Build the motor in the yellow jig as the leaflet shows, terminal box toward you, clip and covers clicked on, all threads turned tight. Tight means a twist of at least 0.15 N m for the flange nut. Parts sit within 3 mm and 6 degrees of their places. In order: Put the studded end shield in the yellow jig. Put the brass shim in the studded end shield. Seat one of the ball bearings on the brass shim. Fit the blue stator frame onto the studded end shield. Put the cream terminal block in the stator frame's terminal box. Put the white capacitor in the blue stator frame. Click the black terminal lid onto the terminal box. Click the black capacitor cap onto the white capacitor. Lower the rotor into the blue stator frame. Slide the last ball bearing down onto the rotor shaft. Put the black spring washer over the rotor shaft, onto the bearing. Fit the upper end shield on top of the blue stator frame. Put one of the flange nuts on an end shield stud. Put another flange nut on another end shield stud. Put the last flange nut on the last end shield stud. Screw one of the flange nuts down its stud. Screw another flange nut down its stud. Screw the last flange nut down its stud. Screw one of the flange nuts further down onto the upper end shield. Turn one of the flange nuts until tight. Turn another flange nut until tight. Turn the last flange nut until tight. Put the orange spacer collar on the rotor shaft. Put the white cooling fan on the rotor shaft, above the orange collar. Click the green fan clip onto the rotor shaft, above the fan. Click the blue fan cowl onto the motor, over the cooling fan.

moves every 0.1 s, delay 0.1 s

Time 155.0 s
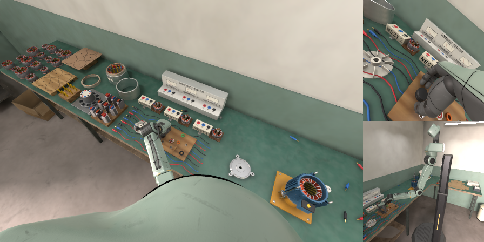C554 R469723384500600500541500591050t519522648i531591650m508591650r487548580e491660274 E519554

hold
Rt500504500i500495500m500495500
Rt500503500i500495500m500495500
Rt500503500i500495500m500495500
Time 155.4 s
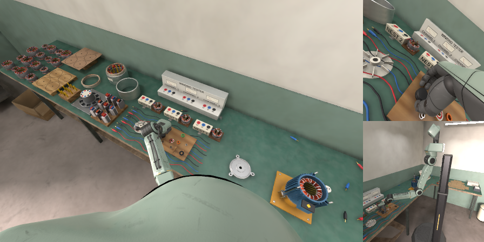C554 R469724384500600500541500591040t520526648i531585650m508586650r487548580e492660274 E519554

Rt500503500i500495500m500495500
Rt500504500i500495500m500495500
Ri500495500m500495500
Rt500499500i500495500m500501500
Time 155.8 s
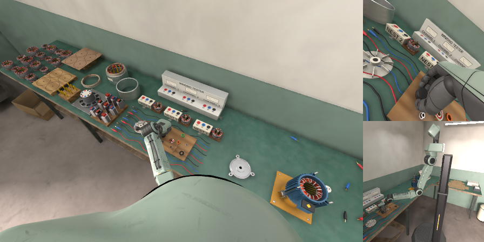C554 R469724384500600500541500591031t520529649i531579650m508580650r487548580e492660274 E519554

Rt500505499i500498499m500498499r500500499
Rt501512498i499497499m500495498r500500497
R501498499t501513497r500500496
R505488497t501511498i499496499
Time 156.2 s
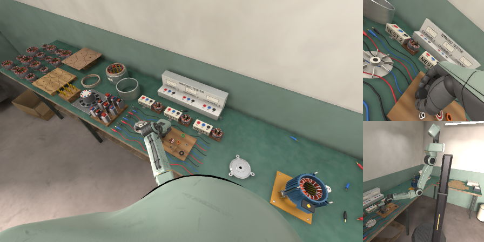C554 R469724384500600500541500591030t520530649i531578650m508579650r487548579e492660274 E519554

R512477494t501511498i499494498m500494498r500500497
R528471487r500500497
R544470480t501513497i499493498m500493498r500500497
R552470476499499500500t501515497r500501497
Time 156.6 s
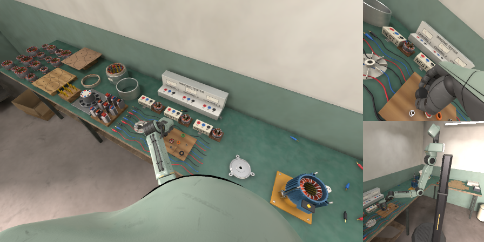C554 R476715381500600500541500591029t520530649i530578650m508579650r487548574e495662269 E519554

R553470475t501516496i499493498r500501497
R553471476m499493497r500501497
R553471476r500501497
R553470476500499500500
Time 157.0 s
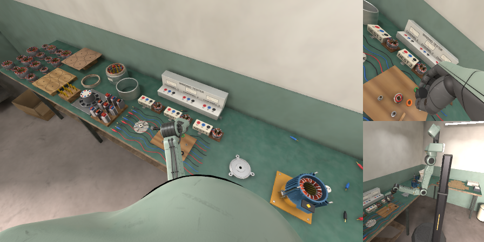C554 R498702371500600500540500592028t520531649i530578650m508579650r487550570e501665258 E519554

R553470476
R553470476i499492498m500493498r500502499
R553471476499500499500
R553472476
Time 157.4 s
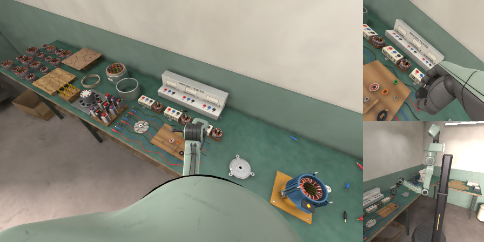C554 R521689360499600501539500592028t520531648i530578650m508578649r487551568e505665252 E519554

R554474475499499499500
R555479475
R556483475
R556488475
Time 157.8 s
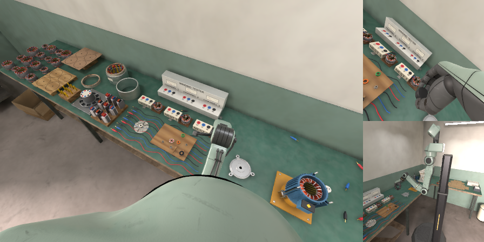C554 R545677349499600501538500593028t520531648i531578650m508579650r487552568e508665252 E519554

R556492475
R557497474499499499500
R559499474
R560500473
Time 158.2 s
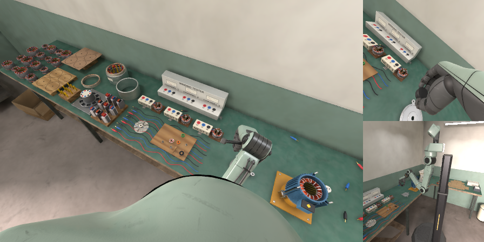C554 R569674338500600500537500593028t520531648i531578650m508579650r487552568e515664255 E519554

R559500473
R558500473500500500500
R559500473
R559499473499499499500
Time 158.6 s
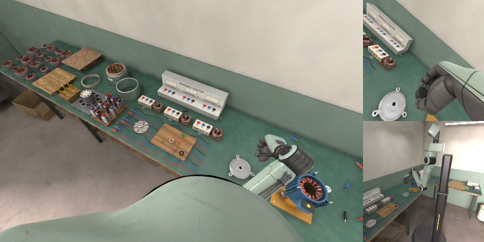C554 R595674325499600500536500593028t520531648i531578650m508579650r487552568e527662257 E519554

R558499473
R558500474
R558500473500500499500
R558499473
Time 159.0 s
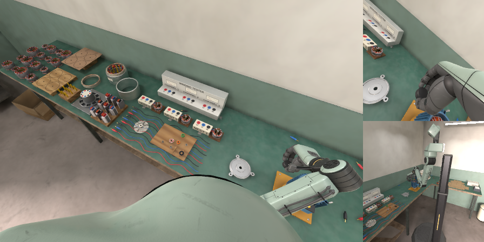C554 R621674313499600500535500594028t520531648i531578650m508579650r487552568e544656257 E519554

R558499474500500499500
R557500474
R554500475500499499500
R548507478
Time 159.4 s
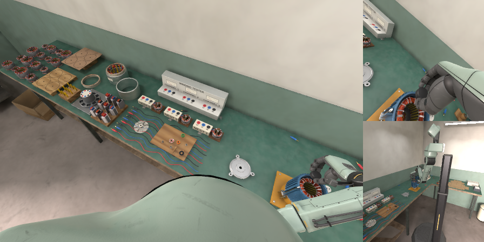C554 R647674302499600500534500594028t520531648i531578650m508579650r487552568e563646255 E519554

R540518482
R527526488
R512528495
R501523501
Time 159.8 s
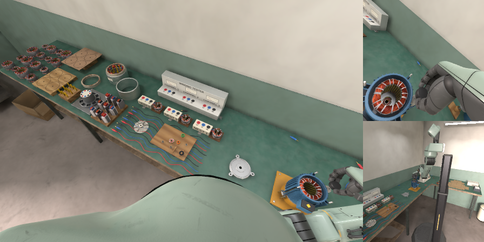C554 R665680293499600500533500594028t520531648i531578650m508579650r487552568e576635252 E519554

R498512502
hold
hold
hold
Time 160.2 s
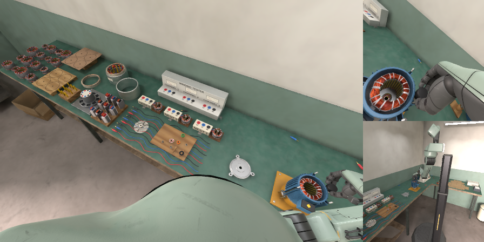C554 R666687293500600500534500594028t520531648i531578650m508579650r487552568e575636252 E519554

R499504501499500498500
R497507502499500497500
R497507502
R499506500
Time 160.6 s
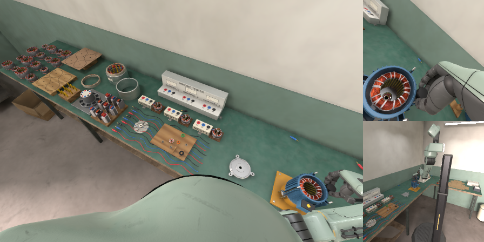C554 R665688293502600499534500594028t520531648i531578650m508579650r487552568e573638252 E519554

R500507500
R500507500
R500504500
hold
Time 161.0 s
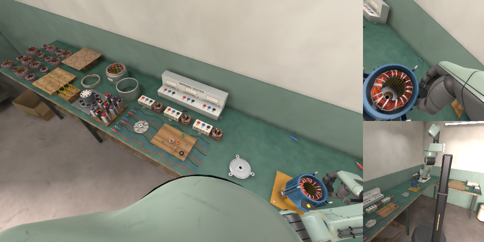C554 R665691293502600499534500594028t520531648i531578650m508579650r487552568e573638252 E519554

hold
R500501500t500507499i500496499m500496499
Rt500501500i500499500m500499500
R500500500t500499500i500501500m500501500
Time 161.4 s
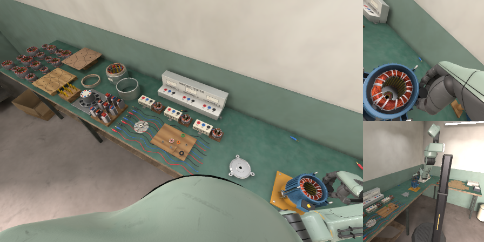C554 R665691293503600499534500594028t520531648i531578650m508579650r487552568e573638252 E519554

hold
Rt500500499i500501500m500501500
R500500500t500499500i500502500m500501500
R500495500t500496500i500505500m500504500
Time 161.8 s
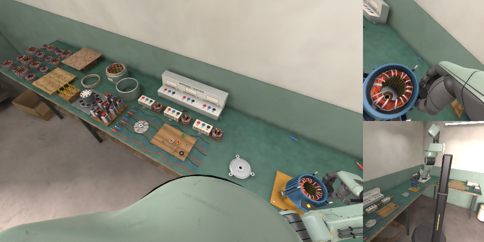C554 R665691293502600499534500594032t519529648i531579650m508581650r487552568e573638252 E519554

R499490500t500496500
R500488500t500498500i500504500m500504500r500498503
R500490500t500501500r500497507
R500494500r500497508
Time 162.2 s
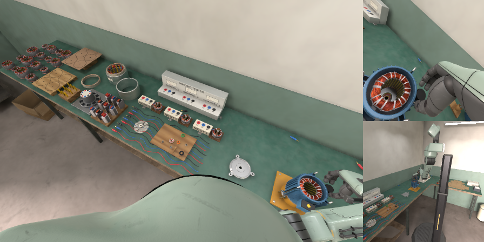C554 R665687293503600499534500594040t519525648i531584650m508585650r487551569e573638252 E519554

R500498500r500499507
Rr500499505
hold
R499500499r500500502
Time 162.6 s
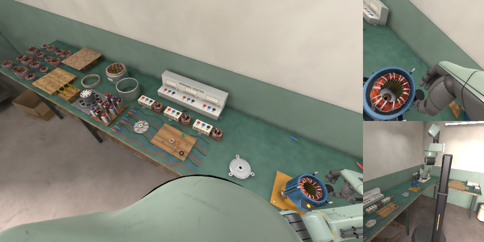C554 R665686293502600499534500594039t519527648i531585650m508586650r487548578e573638252 E519554

R498500493
R496500487
R495501485
R496502487
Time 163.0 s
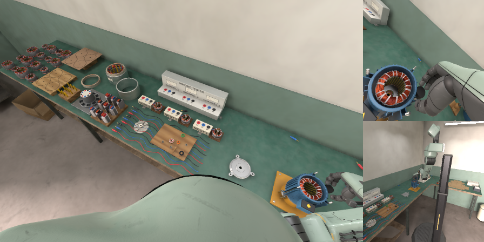C554 R664686289503600499534500594039t519527648i531585650m508586650r487549579e572639251 E519554

R498501493
R499502498
hold
hold
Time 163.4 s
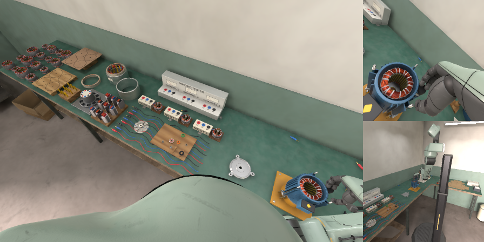C554 R663687287503600500534499594039t519527648i531586650m508586650r487549579e571640249 E519554

R500506499
R500510499
R499514499
R499517499m501500500
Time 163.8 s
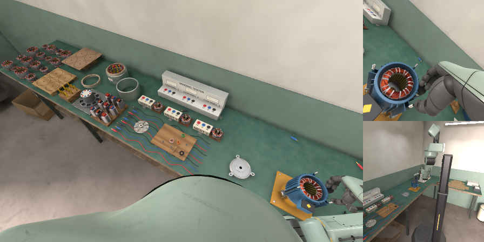C554 R664687287503600501533498594039t519527648i531585650m508585650r487549579e572640249 E519554

R500517498
hold
Ri499501501
Rm500502500
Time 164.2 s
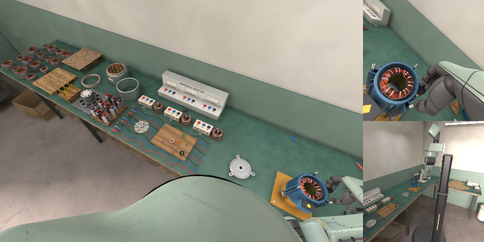C554 R664687288504600502533496594038t519527648i531585649m509585649r487549579e573640249 E519554

R499515498
R500508499498500500500i499501502m500502501
R501502501500500500500
R501501501m500500501
R500499501m500499500
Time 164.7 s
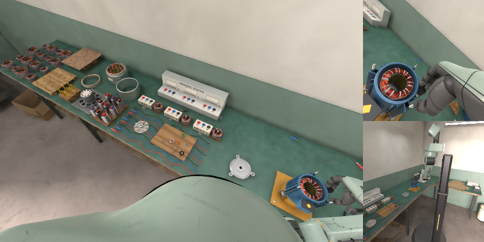C554 R664687288504600504533495594039t519527648i530585650m509587650r487549579e571640248 E519554

R499489501i500502500
R500478502
R501472502i500500499
R500474501
